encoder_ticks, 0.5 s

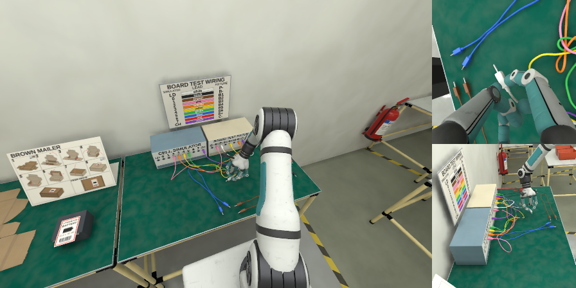R joints 24 50 92 26 60 32, 548 -115 925, -14 48 -87, 24 -83 -50, 39, tips 0 28 100, 11 -2 143, 16 22 109, -16 22 108, -11 -2 144. Torso joints 780. Base. Camera 21 158 1732, 69 -24 -68, -32 -95 0
2323,2620,3099,2339,2736,2415,39,0,28,100,11,-2,143,16,22,109,-16,22,108,-11,-2,144,780,0,0,2048

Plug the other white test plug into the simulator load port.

2327,2604,3135,2383,2702,2442,39,0,29,100,-1,-1,135,16,22,109,-16,22,108,1,-1,136,780,0,0,2048
